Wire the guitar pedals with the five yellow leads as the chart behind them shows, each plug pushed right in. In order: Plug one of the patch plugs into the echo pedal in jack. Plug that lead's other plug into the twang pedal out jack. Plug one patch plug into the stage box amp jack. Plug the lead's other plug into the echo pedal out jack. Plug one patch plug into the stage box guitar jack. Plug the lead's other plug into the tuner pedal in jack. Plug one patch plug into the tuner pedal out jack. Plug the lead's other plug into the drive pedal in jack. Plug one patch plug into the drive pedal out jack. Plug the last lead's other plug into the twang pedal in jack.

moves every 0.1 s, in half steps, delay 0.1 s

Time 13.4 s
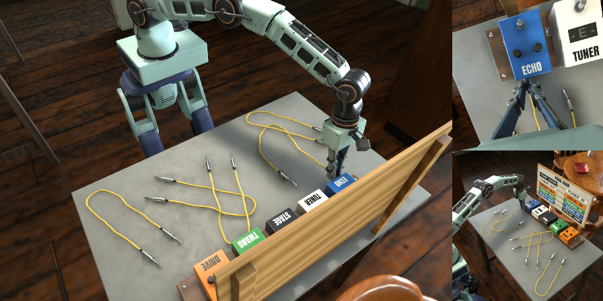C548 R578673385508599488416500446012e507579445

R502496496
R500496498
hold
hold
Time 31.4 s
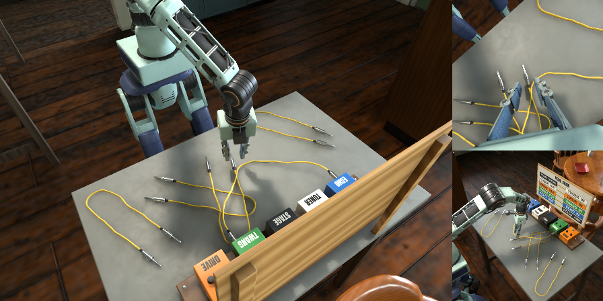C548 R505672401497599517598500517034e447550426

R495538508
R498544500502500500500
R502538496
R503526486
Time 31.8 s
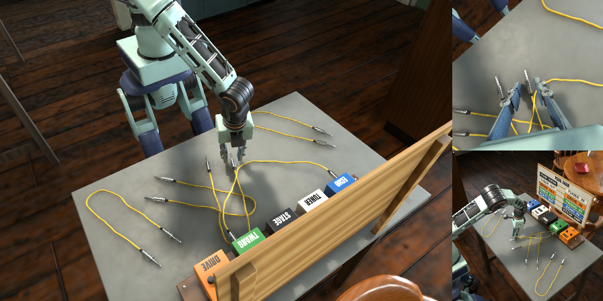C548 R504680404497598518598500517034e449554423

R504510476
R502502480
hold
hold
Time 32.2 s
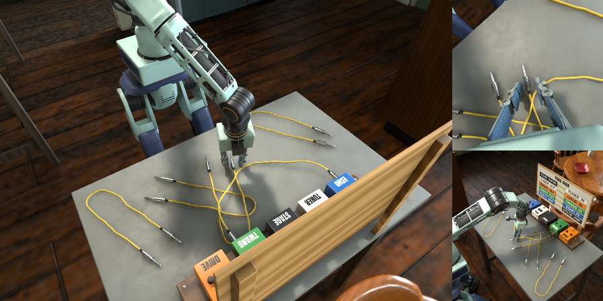C548 R504683401497598518598500517034e449556421

R500500500498500500466
hold
R500500500500500500500
hold
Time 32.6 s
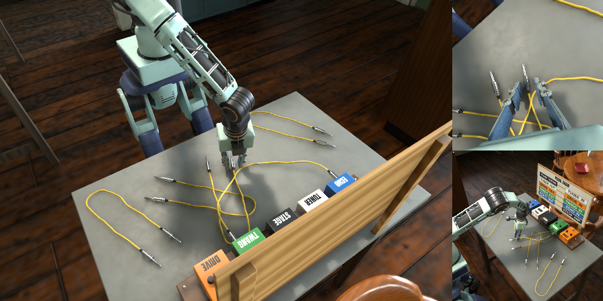C548 R504683400497599517598500518026e449556422

R502500500
hold
hold
hold
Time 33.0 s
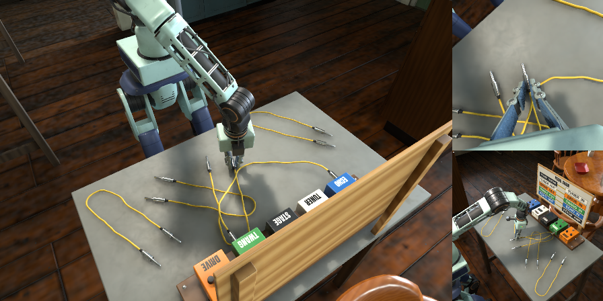C548 R504683400497598517598500518012e449556421

hold
hold
R500480500
R500456500500502500500
R498434496500514500500
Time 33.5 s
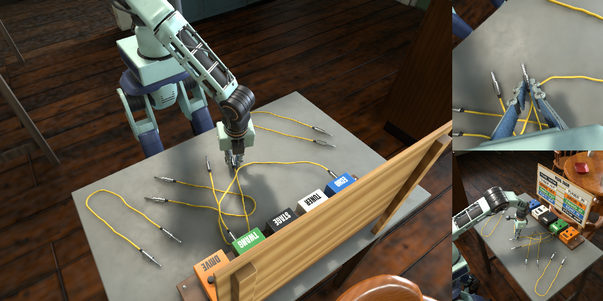C548 R504680400497598517598500517012e449555422

R497428494500530502500
R499442492500548500500
R499466492502558500500
R497484488502564500500
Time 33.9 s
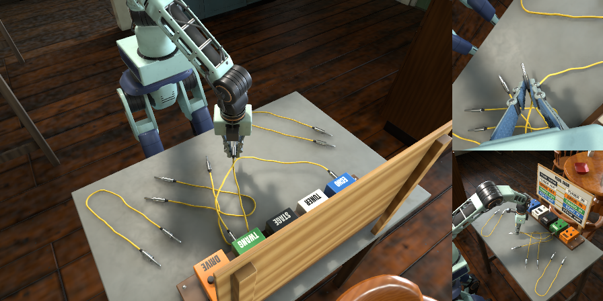C548 R504666399503599517599500485012e445545429

R497494488500564500500
R497498490500564502500
R499496488500564502500
R499496488500562500500
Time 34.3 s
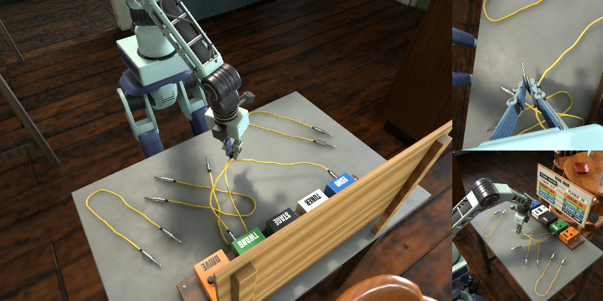C548 R504665397509598515583500445012e445542431

R497496488500562500500
R497498488500564500500
R499498488500564500500
R501500486500564502500
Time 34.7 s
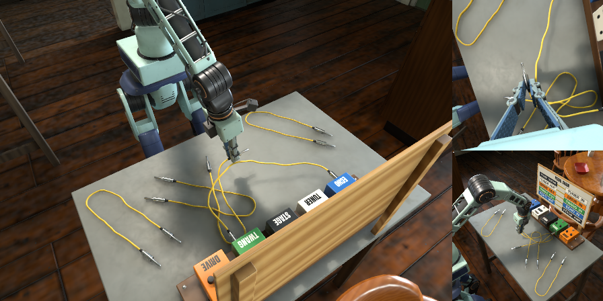C548 R503664394516598509548500412012e446539435

R502500482498564502500
R504502482498562502500
R506502477500564500500
R510504473500564500500
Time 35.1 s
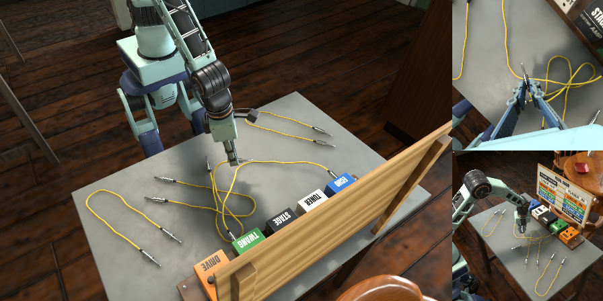C548 R504665390517599500502500400012e450536439

R513508469500564500500
R515510467498564500500
R517510464498564502500
R517510464500562502500
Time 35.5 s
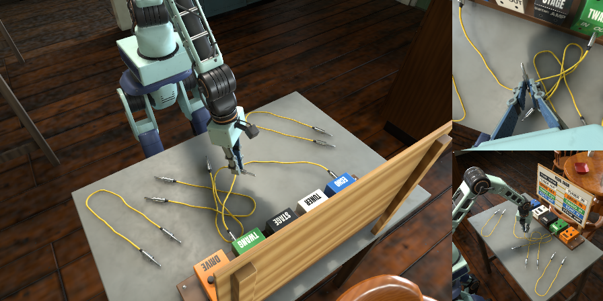C548 R507666383516598492455500411012e458536440

R517512462500562500500
R518518452498558500500
R523524446498548500500
R522526448498528500500
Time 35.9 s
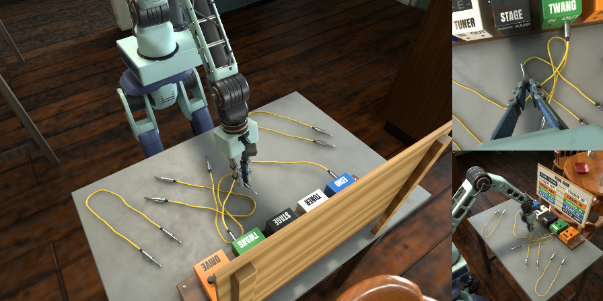C548 R511669374511599487421500439012e469541440

R514522459498510500500
R506512477
hold
hold
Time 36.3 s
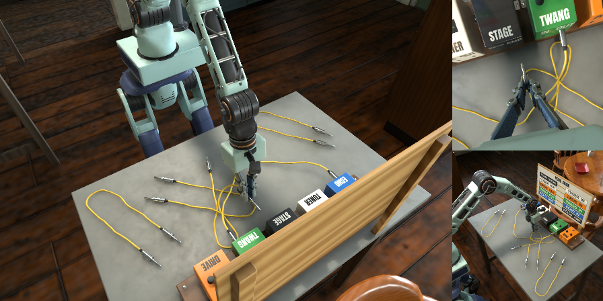C548 R514673367509599486416500446012e475548436

hold
hold
hold
hold
R511500485
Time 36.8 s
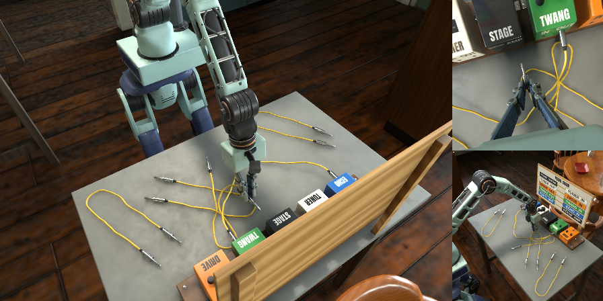C548 R514673367509598485416500445012e475548436

R521500470500502500500
R523500466
R520500472
R516498477498500498500
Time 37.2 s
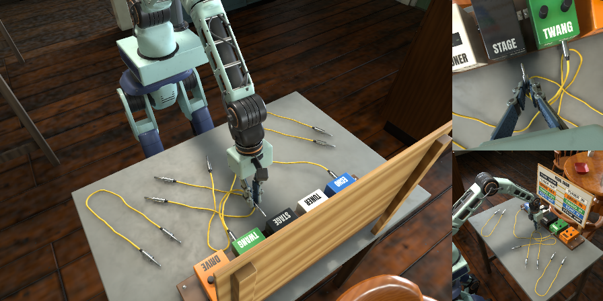C548 R518673361509599486416500446012e477552434

R514500477
R514500475
R516500475
R519500470
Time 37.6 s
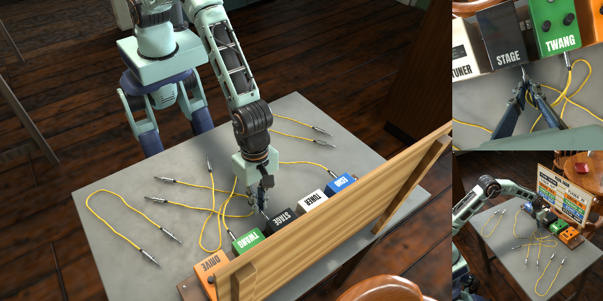C548 R522673356510598485416500446012e478558431

R519502470
R519502466
R521500464
R521500466
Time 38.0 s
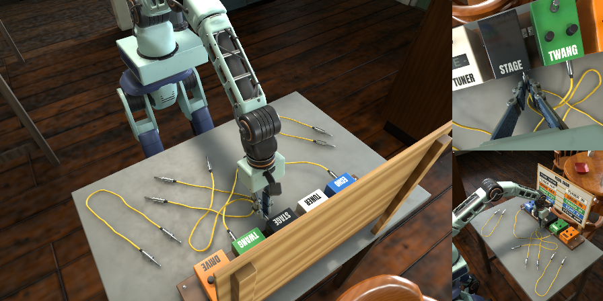C548 R524673352509599487416500446013e480564428

R512500479
R505500490
R501500494
R500500498
